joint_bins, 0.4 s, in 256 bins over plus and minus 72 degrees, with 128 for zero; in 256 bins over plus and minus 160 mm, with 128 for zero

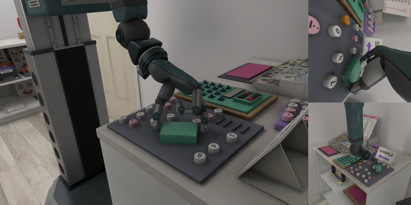R joints 4 63 112 -48 -55, 609 -54 813, 39 -52 -76, 80 60 0, 54, tips 15 0 125, 15 94 126, 7 43 74. Torso joints 731. Camera 880 -347 1041, -70 59 -40, 67 74 -7

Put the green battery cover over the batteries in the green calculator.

130 119 125 155 159 121 128 134 128 128 123 128 128 128 128 128
